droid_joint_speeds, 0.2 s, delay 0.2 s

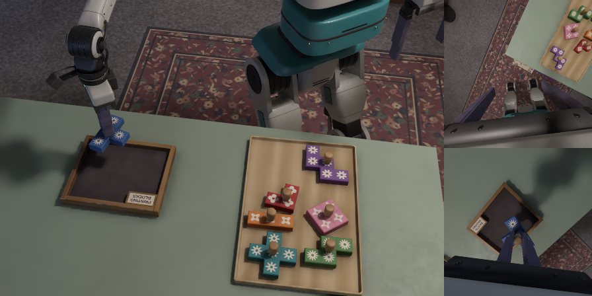R joints 53 125 -77 86 -67 74 -129, 134 -706 134, 0 0 -100, -100 1 0, 21. L joints 114 16 -83 103 116 -98 90, 345 14 282, 0 0 -100, 0 -100 0, 128. Torso joints 342. Base. Camera 1021 -833 1098, -57 28 -77, 44 90 0

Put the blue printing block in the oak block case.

[0.07, -0.13, -0.18, -0.32, 0.03, -0.04, -0.42, 1.00, 0.00, 0.00, 0.00, 0.00, 0.00, 0.00, 0.00, 0.00, 0.000, 0.000, 0.000, 0.00]
